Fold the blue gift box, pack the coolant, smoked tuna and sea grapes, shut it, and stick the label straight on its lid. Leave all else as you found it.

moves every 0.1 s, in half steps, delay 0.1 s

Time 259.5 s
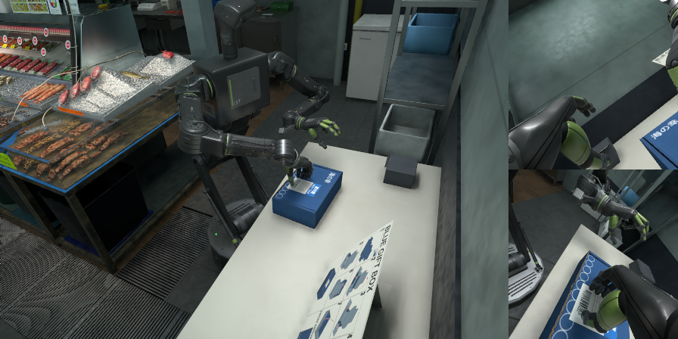C537 R524691484500600500562500579038t515520624i521573625m504573625r487574622l473576609e440621460 L564673524562553442462585536080t515501624i524406626m506406625r490460566l478461560e569669624

R499516502
hold
Rm500501501
Rt499501500
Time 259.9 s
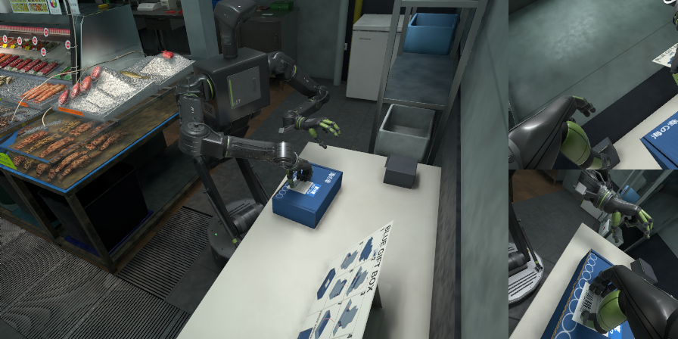C537 R524693485500600500562500579039t515519624i521573625m504573625r487574622l473576609e441622460 L564673524562553442462585536080t515501624i524406626m506406625r490460566l478461560e569669624

Rt499502500
hold
Ri500500501m500502501
hold
hold
Rt499503500m500502501 L496498501
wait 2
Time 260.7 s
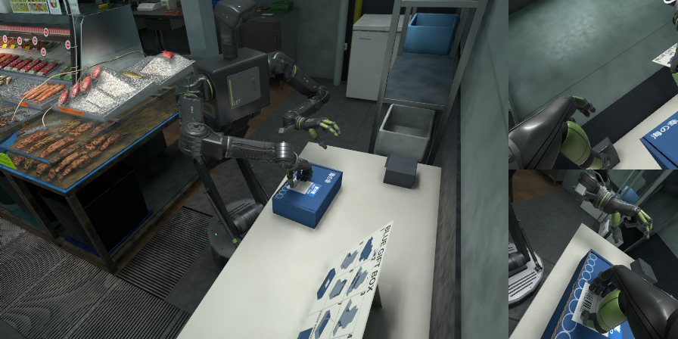C537 R524693484500600500562500579038t515519624i521573626m504573625r487574622l473576609e441622460 L563673524562553442462585536080t515501624i524406626m506406625r490460566l478461560e569669624

Rm500502501
L500500500
R497508501
R497494501t498503500
R497474501t498497500i501506499m499508501r500506500l500505500
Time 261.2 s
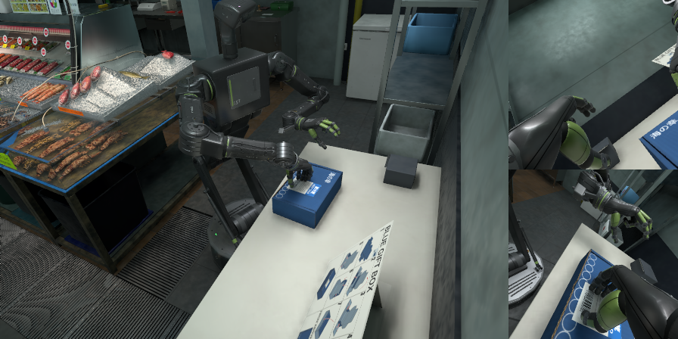C537 R524693484500600500562500579038t515521625i521573626m504573625r487574622l473576609e441622460 L563673524562553442462585536080t515501624i524406626m506406625r490460566l478461560e569670624

R497444501t500483500i500518499m500520500r500517500l500514500e493464495
R494426498500502500500t501478500i500520499m500520499r500520500l500517498 L497496503
R481424481500508500500m500513499
R468432459500514500500i500506500l500506498
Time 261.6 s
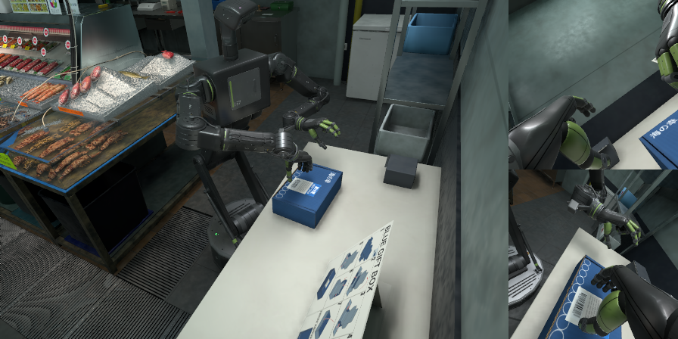C537 R523681484500600500563500578072t514505625i521591625m504592626r487591622l472591609e439616459 L563673524562553442461585536080t515501624i524406626m506406625r490460566l478461560e569671624

R452456437500518500500
R444478425500522500500e433490498
R441488420500524500500e436488501
R442488423500524500500l500501500
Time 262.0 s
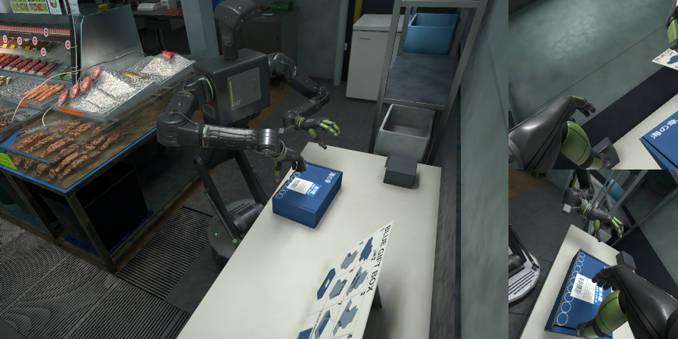C537 R512673470500600500574500568080t515499625i521594625m504594625r487594622l472595607e426612459 L563673524562553442462585537080t515501624i524406626m506406625r490460566l478461560e569670624

R441488422500526500500
R441490422499526502500
R442490423499524502500
R446490426500522500500e461500508
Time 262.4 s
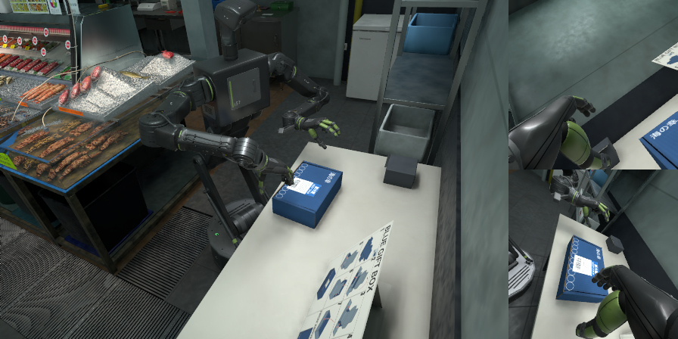C537 R499671452500600500585500552080t515499625i521594625m504594625r487594622l473594607e412612460 L563673524562553442462585536080t515501624i524406626m506406625r490460566l478461560e569671624

R467494456500514500500e479492505
R489496488e493498502
Re503502499
R501498503
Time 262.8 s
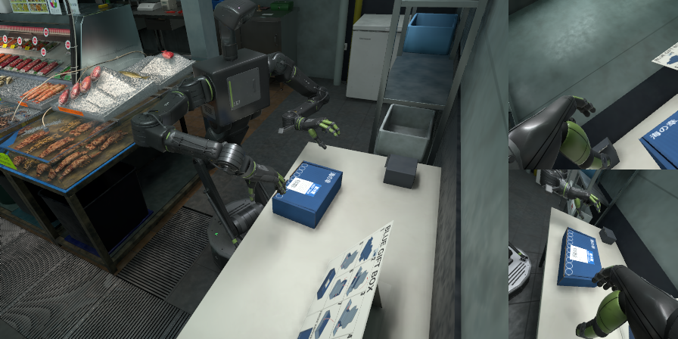C537 R493670444500600501589500545080t515499625i521594625m504594625r487594622l473594607e407612461 L563673524562553442462585536080t515501624i524406626m506406625r490460566l478461560e569670624

hold
hold
hold
hold
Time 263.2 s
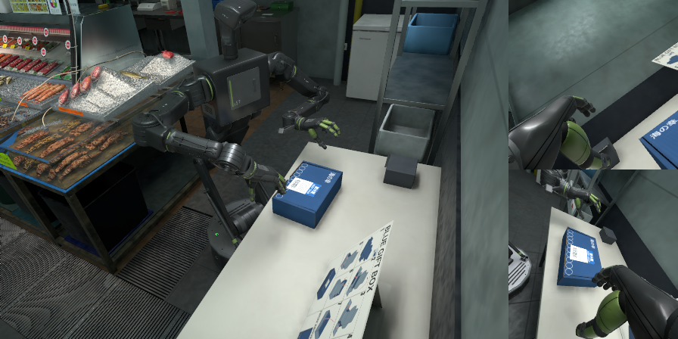C537 R493670444500600500589500545080t515499625i521594625m504594625r487594622l473594607e407612461 L563673524562553442462585537080t515501624i524406626m506406625r490460566l478461560e569670624

hold
hold
hold
hold
